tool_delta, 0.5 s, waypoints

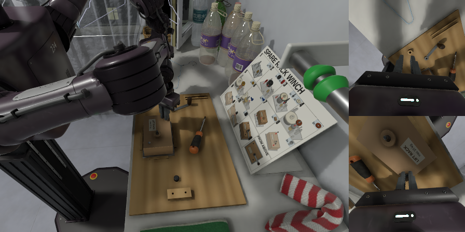R -37 547 526, 0 100 0, -84 0 55, 8. L -59 471 729, 0 100 0, 82 0 -58, 19. Base. Camera 626, 0 72 69, 100 0 0

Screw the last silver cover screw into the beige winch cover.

R500501499500500526515 L500500500 B500500500
